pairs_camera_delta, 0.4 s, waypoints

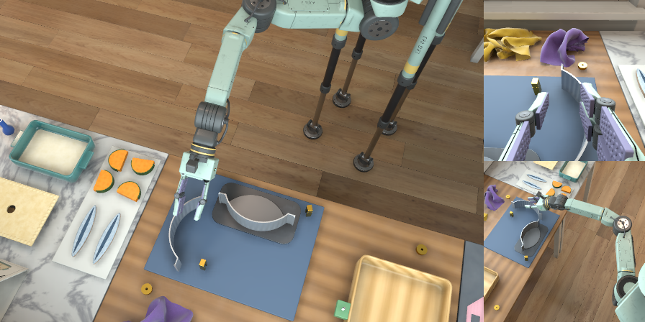R -137 127 1139, -24 96 13, -95 -26 15, 40. Camera 1941, -1 -46 -89

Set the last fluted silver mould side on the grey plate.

position x=-44 y=+3 z=+11 rotation rx=-0.4 ry=-3.2 rz=-5.0
